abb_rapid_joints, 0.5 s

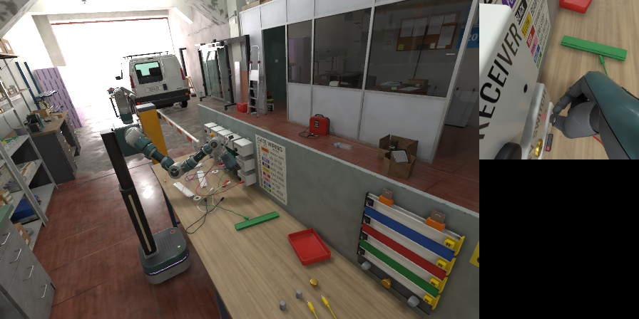R joints 35 33 21 80 4 -91 81, 591 -559 1060, 57 19 -80, -11 -95 -30, 0, tips 15 42 124, 16 56 125, 6 43 72, -10 40 63, -21 39 58. Torso joints 800. Base. Camera 11 -1770 1763, 39 81 -44, 87 -48 -11
MoveAbsJ [34.6,32.8,20.7,80.3,4.0,-90.8,81.3], vmax, fine, tool0;
g_MoveTo 0.0;
Set_thumb [15.1,41.7,123.5];
Set_index [16.2,56.2,125.2];
Set_middle [6.3,42.9,71.8];
Set_ring [-10.0,40.3,63.3];
Set_little [-21.1,39.3,57.7];
Set_torso [800.0];
Set_base [0.0,0.0,0.0];

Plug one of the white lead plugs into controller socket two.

MoveAbsJ [29.0,32.7,24.4,86.8,6.4,-92.4,79.5], vmax, fine, tool0;
g_MoveTo 14.6;
Set_thumb [14.9,24.7,124.7];
Set_index [15.0,68.4,125.4];
Set_middle [6.0,43.5,74.6];
Set_ring [-10.2,40.2,65.7];
Set_little [-20.7,39.4,59.9];
